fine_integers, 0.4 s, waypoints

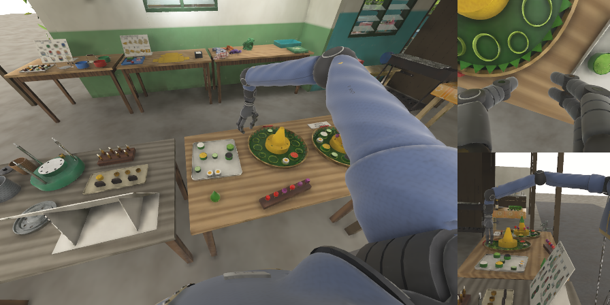R 965 -348 874, -1 0 -100, -33 94 0, 55, tips 0 -39 177, 15 38 179, -15 38 178. Base. Camera 133 -21 1548, 67 -16 -72, -23 -97 0
96536,-34827,87362,5244,-30886,54,5492,0,-3940,17676,1517,3813,17868,-1517,3792,17825,0,0,0

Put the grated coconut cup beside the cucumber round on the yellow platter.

95557,-20101,87512,7980,-30338,83,5498,0,-3951,17673,1517,3825,17861,-1517,3804,17818,18,-11,2
